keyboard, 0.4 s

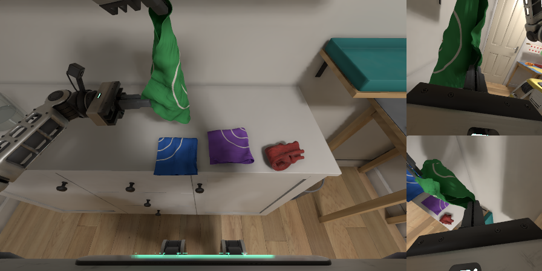R -73 98 341, 32 71 63, 4 -67 74, 2. L -142 289 313, 100 -6 1, 1 1 -100, 2. Base. Head 0 54. Camera 1286, 0 81 58, 100 0 0

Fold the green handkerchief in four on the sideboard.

R> a9 s6 i4 e7 j13 x2 L> a19 r5 s5 j3 x2
